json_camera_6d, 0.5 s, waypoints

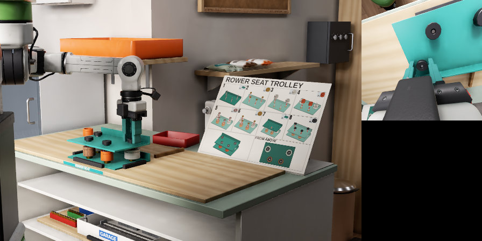R -155 57 1746, 0 98 18, -69 -13 72, 35. Base. Camera 449, 0 -98 -17
{"arm": {"position": [-0.155, 0.057, 1.746], "rotation": [-0.728, 0.121, -0.675, -0.685, -0.129, 0.717], "gripper": 0.035}, "base": [0.000, 0.000, 0.000]}

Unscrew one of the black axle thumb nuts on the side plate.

{"arm": {"position": [-0.155, 0.057, 1.746], "rotation": [-0.904, 0.075, -0.420, -0.427, -0.159, 0.890], "gripper": 0.015}, "base": [0.000, 0.000, 0.000]}
